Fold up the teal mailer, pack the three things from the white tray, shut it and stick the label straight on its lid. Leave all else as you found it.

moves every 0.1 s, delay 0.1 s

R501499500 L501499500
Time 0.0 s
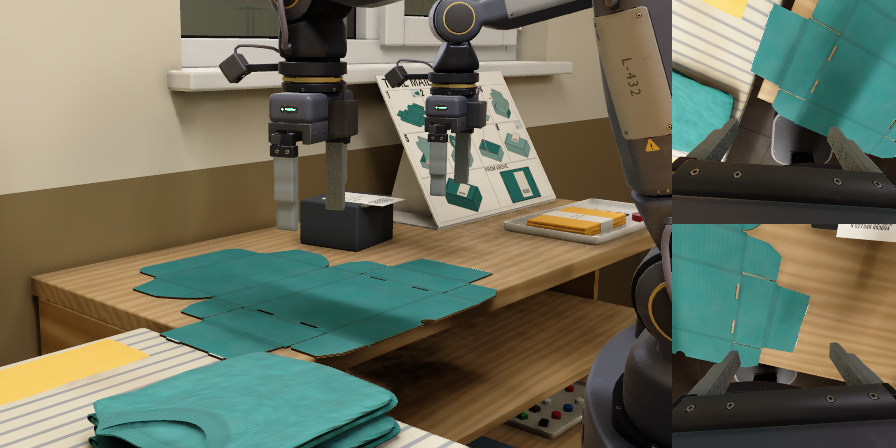C512 R543553557500600500539500592110e618474556 L496548476500600500539500592110e553475424

R501497500 L501497500
R501490500e499491500 L501490500e500491500
R501481499e499482500 L501481499e500482500
R501474499e500477500 L501474499e500476500
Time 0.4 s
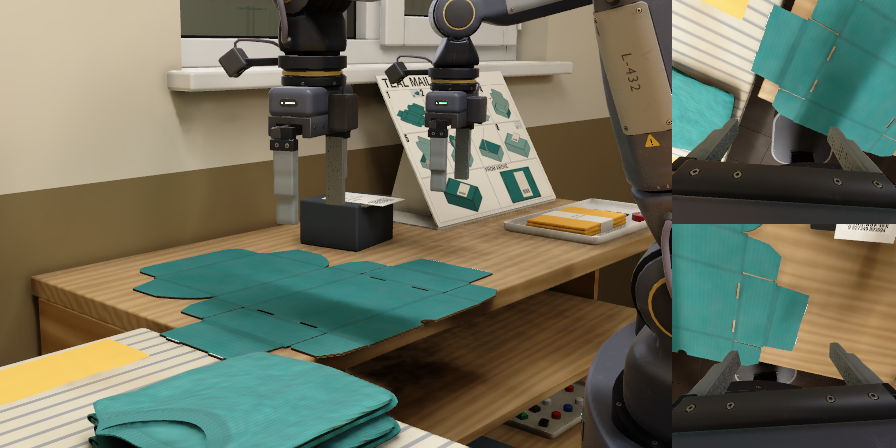C512 R543551557500600500539500592110e618473556 L496545476500600500539500592110e553474424

R501473499e500478500 L501473499e500478500
R500475500e500478500 L501475500e500479500
R500478500e499479500 L501478500e499479501
R501483500e498479500 L501483500e499479501
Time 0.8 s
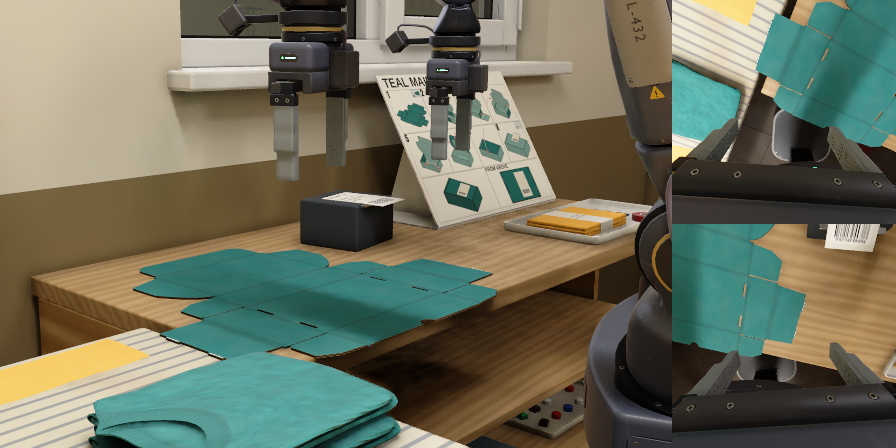C512 R543540557500600500539500592110e619463556 L496535476500600500539500592110e553464424

R501491500e498484501 L500491500e498484501
hold
L501500499
R501499499
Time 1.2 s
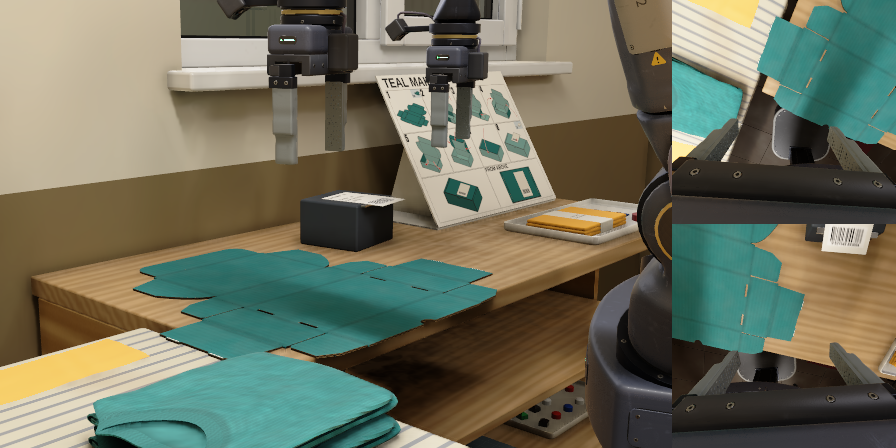C512 R543537557500600500539500592110e618457557 L495532476500600500539500592110e553458425

hold
B500500499
B501505490
B503514474
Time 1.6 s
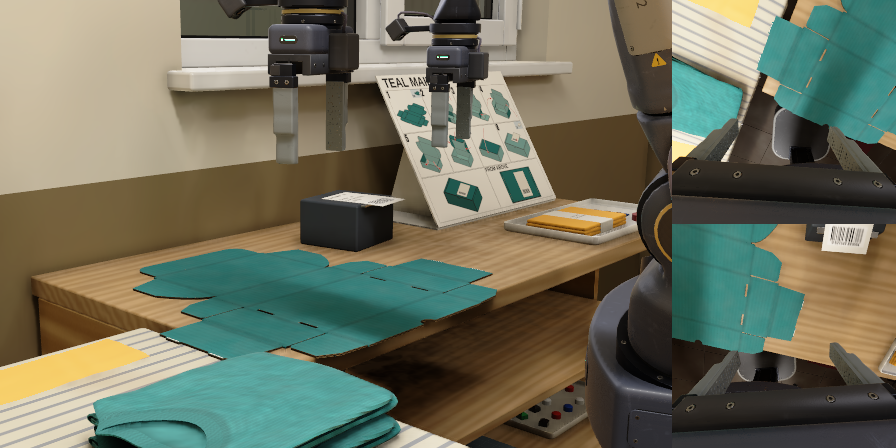C512 R543537557500600500540500592110e618457557 L496532476500600500540500592110e553458424

B506524456
B507529445
B507528446
B506523455
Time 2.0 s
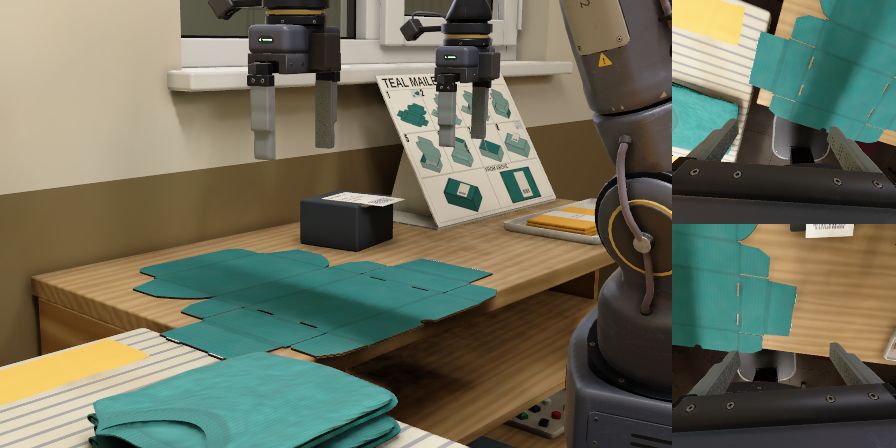C512 R548537558500600500551500586110e622457549 L490532484500600500551500586110e542458425

B504514472
hold
hold
hold
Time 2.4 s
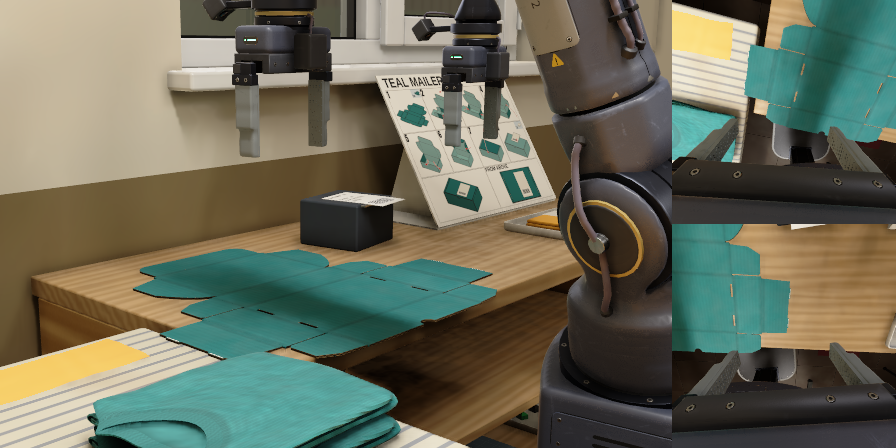C512 R550537559500600500557500582110e624457543 L488532488500600500557500582110e534458427

hold
hold
hold
hold
hold
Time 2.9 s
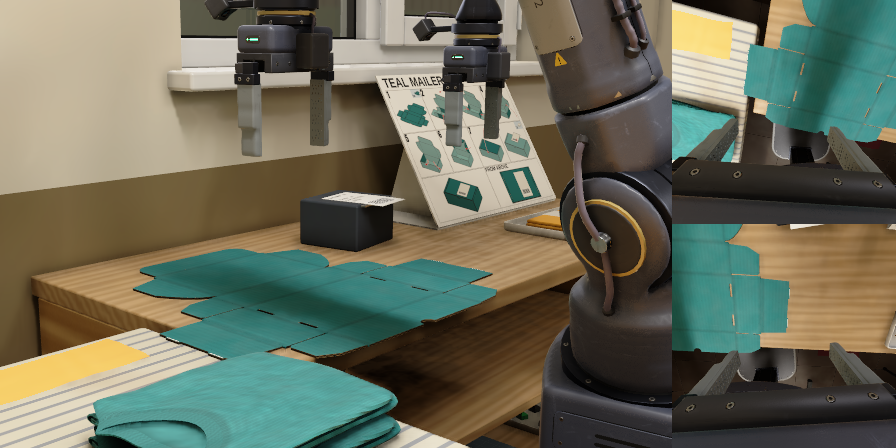C512 R550537559500600500557500582110e624457543 L488532489500600500557500582110e534458427

L500501500
L499504502498501500500
L498509504496503501500e489505509
L496514507494505501500e483508511
L494519510494506501500e477511514
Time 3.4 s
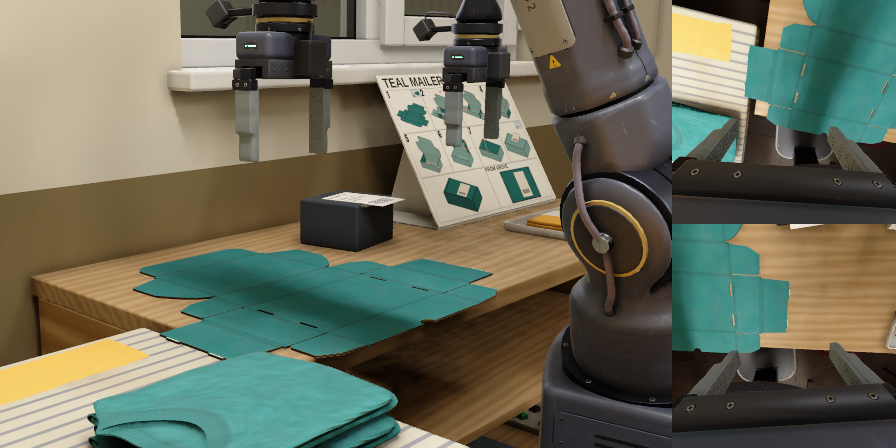C512 R550537559500600500557500582110e624457543 L488534490499600496559504581110e532459429

L492524513493507501500e472515517
L492527515494507501500e468520517
L491530516495508500500e464525516
L490533518496508499500e460531513
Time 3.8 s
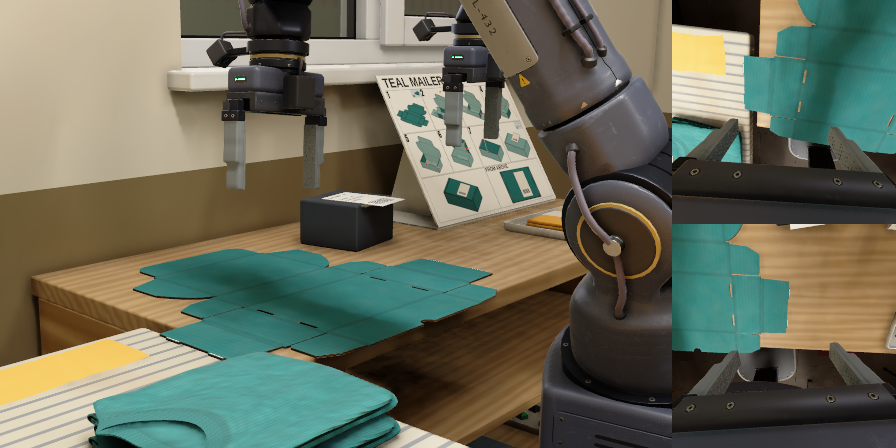C512 R550537559500600500557500582110e624457543 L484545496498599487567512574110e521465435

L490534519498507499500e459536510
L490534519501505499500e459541506
L489531518504503498500e461544500
L488529517506502498500e464546497
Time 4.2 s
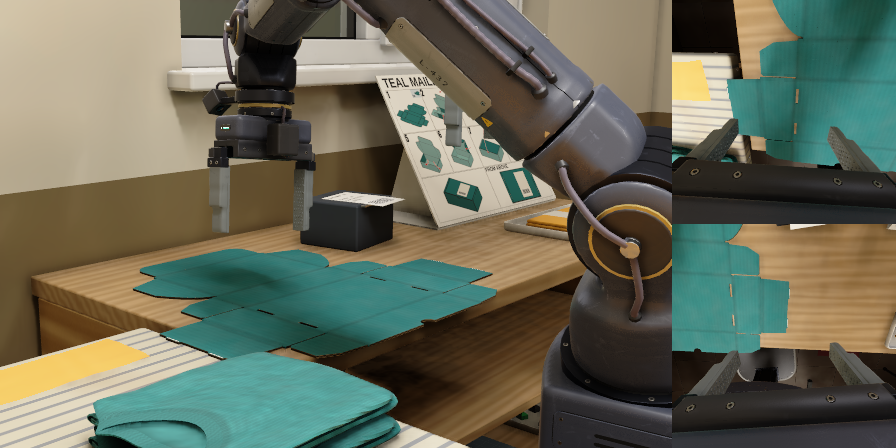C512 R550537559500600500557500582110e624457543 L480559504498599485573511567110e505479440

L486525515507500498500e468548493
L486521511508498498500e473546491
L485517508508496498500e479542489
L486514505508495498500e484537489
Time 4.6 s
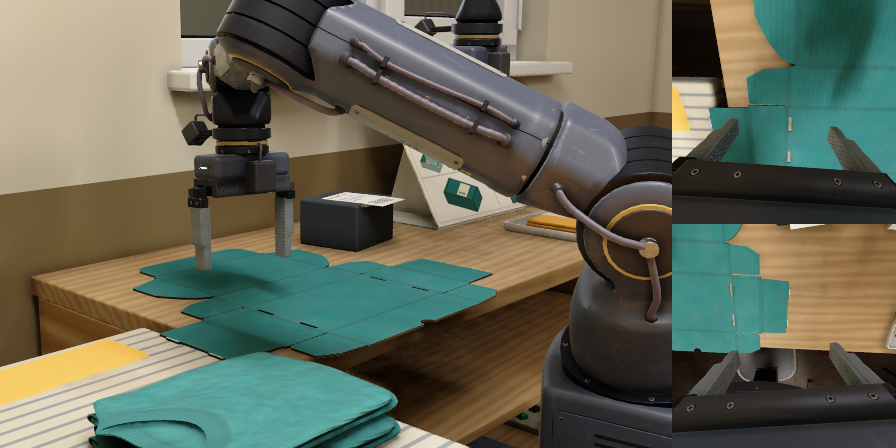C512 R550537559500600500557500582110e625457543 L474569510502600495573502569110e491499437

L488511503507495498500e488532490
L490508501505496499500e491526492
L493504501503497500500e495516495
L497502500502498500500
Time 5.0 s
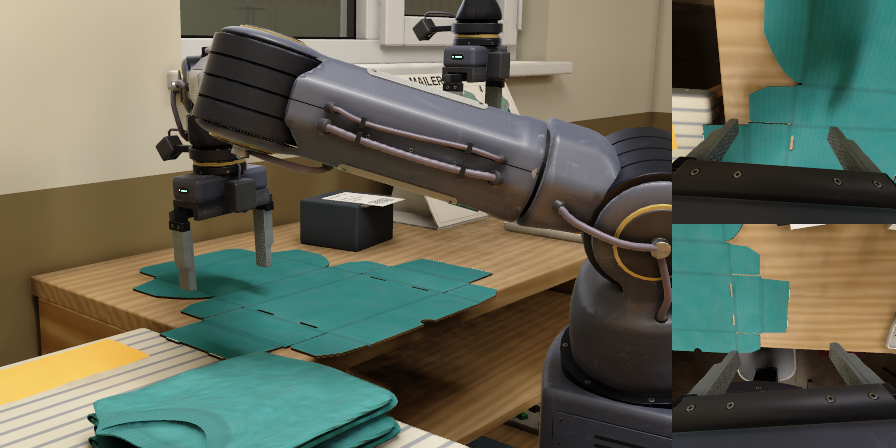C512 R550537559500600500557500582110e625457543 L468574511505600504568494573110e486512433

L500500500
hold
hold
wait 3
L501498499
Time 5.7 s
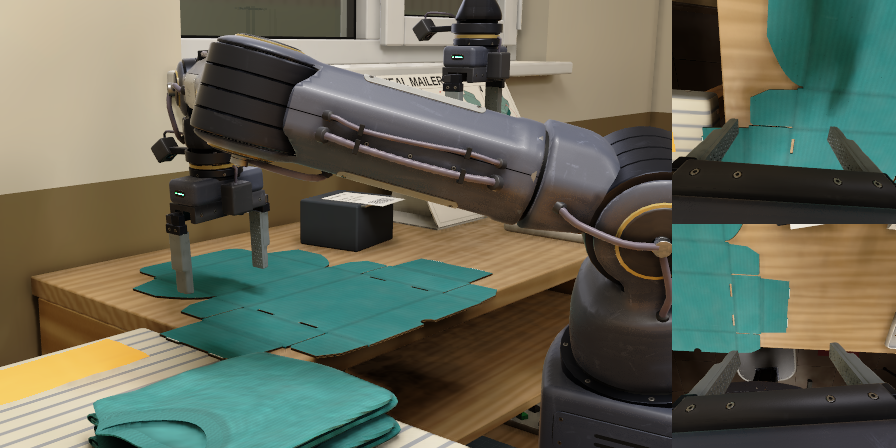C512 R550537559500600500557500582110e625457543 L468574511505600505567493574110e485514432

hold
hold
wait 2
R499502500501500499500
R496505500502499498500
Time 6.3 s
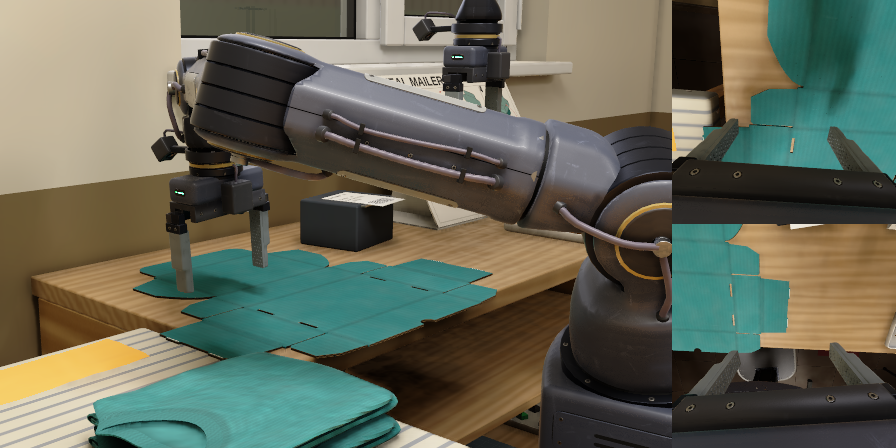C512 R550537559500600500557500582110e625457543 L468574511505600505567493574110e485514432

R492509500503498496500e483504509 L501500500
R488514500504497495500e477507515
R485519500504497494500e470511519
R481523499504497494500e466515522
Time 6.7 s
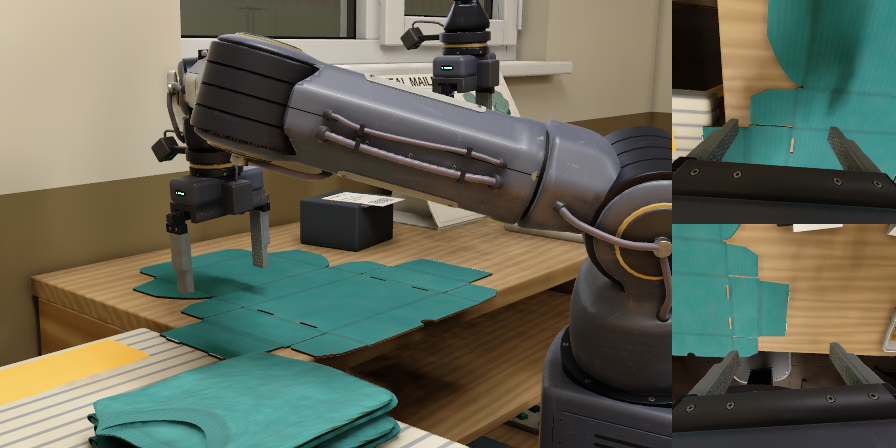C512 R547541559505600504555494584110e618459547 L468574511505600505567493574110e485514432

R478525499504497495500e464521525
R475528497504497496500e463527529
R473530496e464532532
R470531494500499500500e465538535
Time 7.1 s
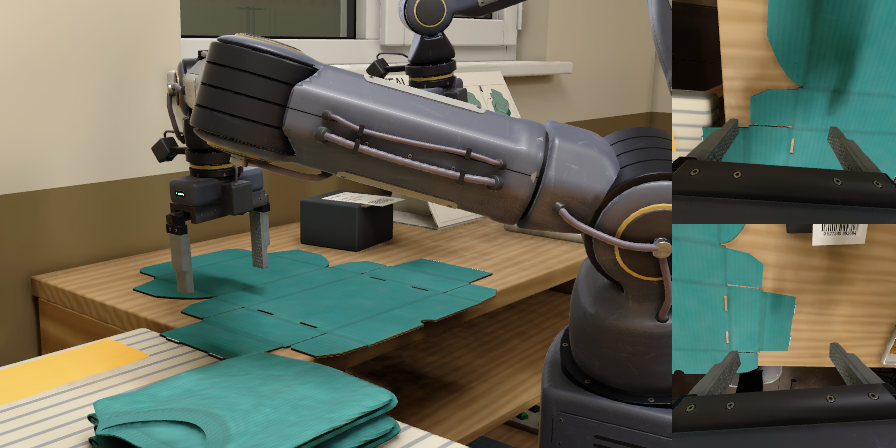C512 R538551559513599510550485585110e604467557 L468574511505600505567493574110e485514432

R470530494499500503500e470543536
R470528494497502505500e476547534
R472524495496505506500e481549532
R474521497495507507500e486549529
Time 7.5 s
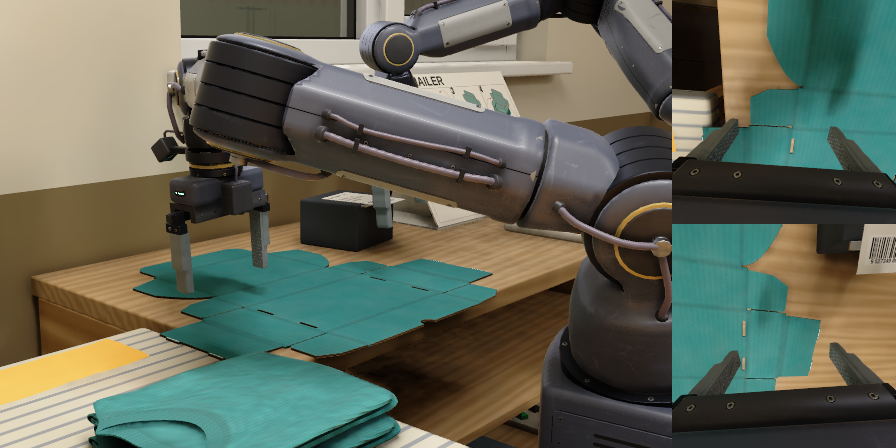C512 R525564556511599508551487585110e592484571 L468574511505600505567493574110e485514432

R476517499494508508500e491547526
R480514501494509507500e496544522
R484510503495509506500e497538517
R488508503496508505500e499532513
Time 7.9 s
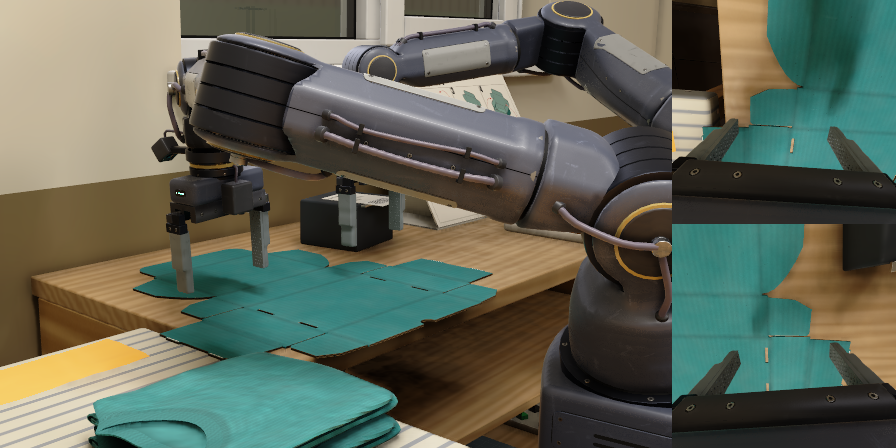C512 R515571556502600500561499579110e587503582 L468574511505600505567493574110e485514432

R492505503497506504500e501523509
R495503502498503503500e501514505
hold
hold
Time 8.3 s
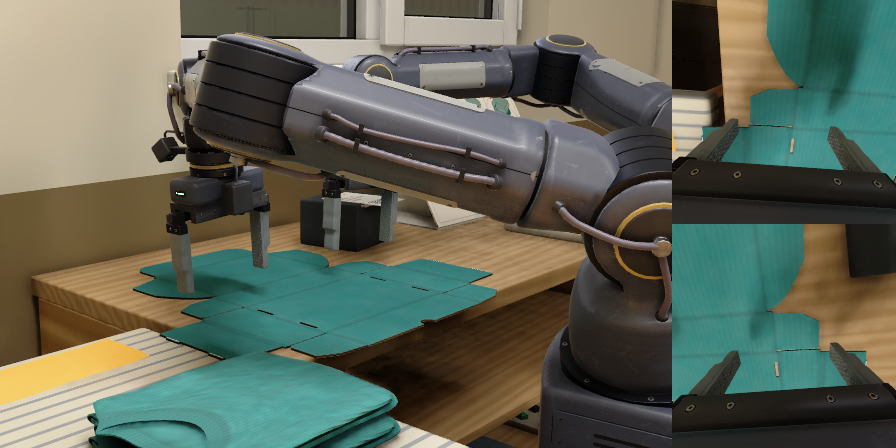C512 R511574558496600495567507574110e588513586 L468574511505600505567493574110e485514432

R501499499500500500500
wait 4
R502499499
hold
hold
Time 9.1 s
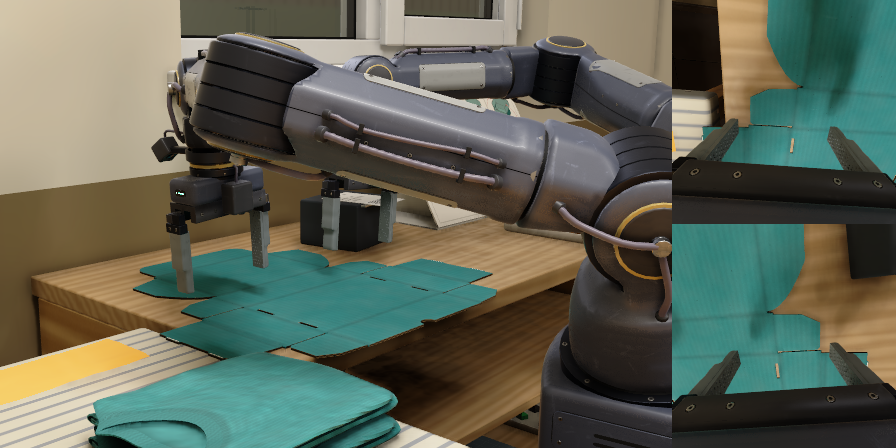C512 R511574558495600495567507573110e588513586 L468574511505600505567493574110e485514432

hold
R500513500 L501513501
R500525499 L502525501
R500525499 L502526501500501500500
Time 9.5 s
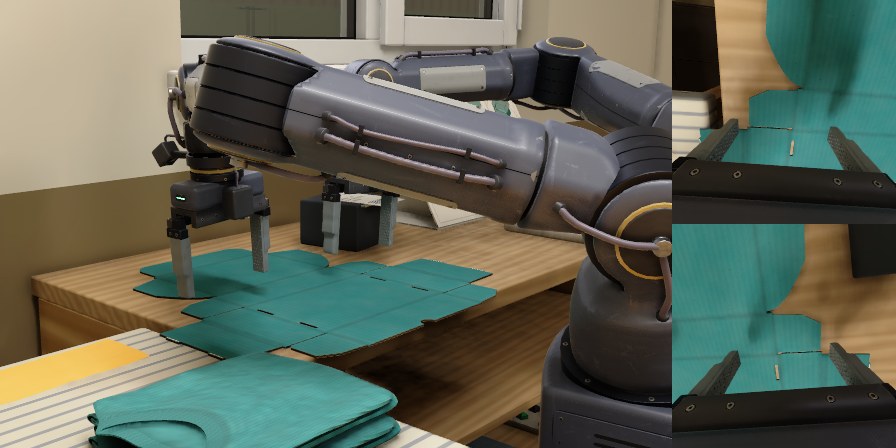C512 R511577557495600495567507573110e588513586 L468578511505600505567493574110e485514432

R501513498500500500500 L503514500e497512501
R501506495 L506505501e499506499
R501502493 L509501501e500501500
R500500494499498500500 L511501500500498499500
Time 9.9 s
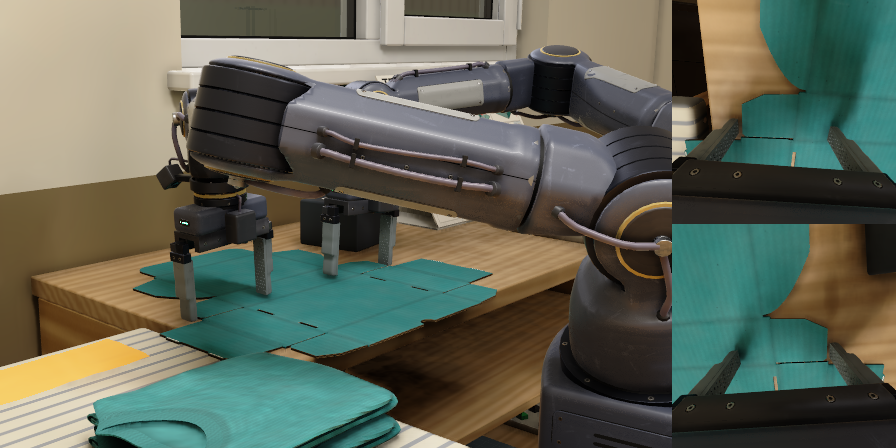C512 R511583557496600495567506574110e587516586 L469583512504600505568494573110e484518432

R499500498499496500500 L510501499500495499500
R497500503499493501500e498508501 L511500498501492499500
R495499506499491501500 L514500498501491499500
R495499506499492501500 L514500498501492498500
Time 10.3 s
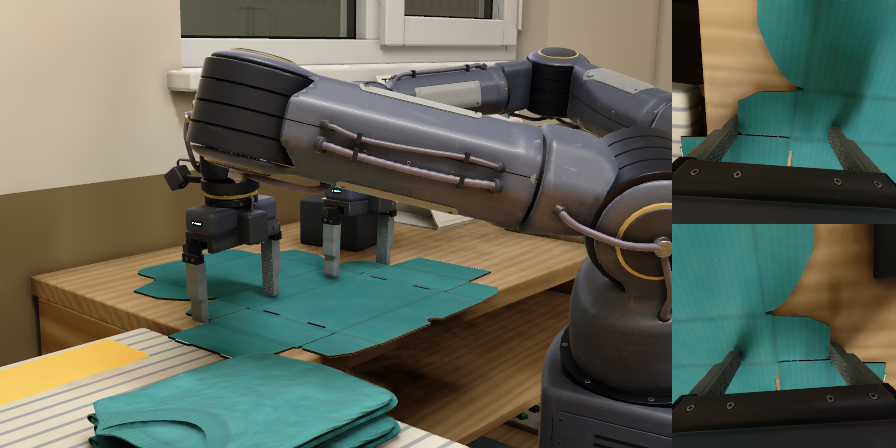C512 R510583557497600495563506578110e586517586 L472583511503600505563495578110e485517432

R497499505499493501500 L511499499501494498500
R498498504 L505498499501496498500
R499496505 L499496499
R500490504 L497490498
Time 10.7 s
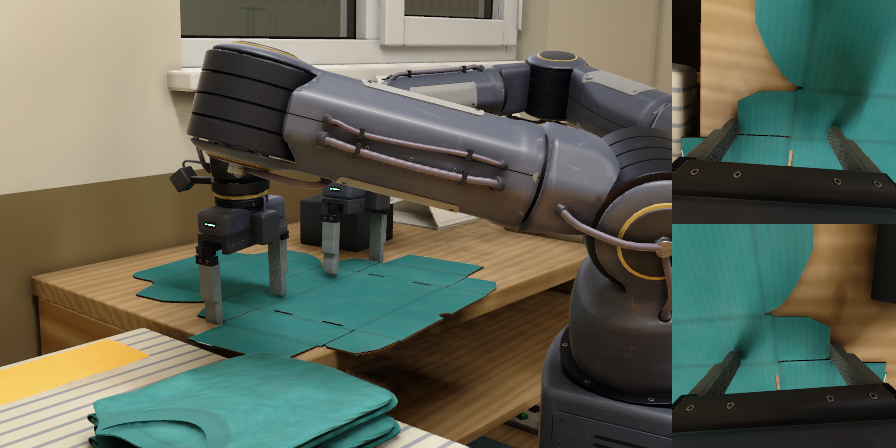C512 R509583559497600494557507582110e585518586 L475583510504600505557494582110e485515430

R501483498502500502500 L497484500501496500490
R503482476509500510500e506481498 L492484506499480499500e501496510
R506485453517501519500e505472494 L484489513497462497500e501499521
R508494440522501524500e493470485 L480494517496451497500e501500529
